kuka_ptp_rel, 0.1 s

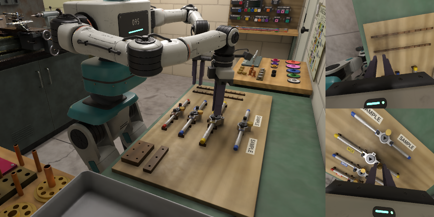R joints 84 12 -83 79 -96 95 -141, 489 -19 97, -1 -1 -100, 46 -89 0, 20. L joints 93 73 -100 135 -94 85 -26, 315 277 77, 0 0 -100, 100 2 0, 21. Torso joints 359. Base. Camera 656 -789 483, -40 80 -45, 89 45 0

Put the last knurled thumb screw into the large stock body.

R: PTP_REL {A1 -0.01, A2 -2.55, A3 -0.63, A4 -3.01, A5 -0.51, A6 -0.92, A7 -6.02}
R: GRIP(12.4)
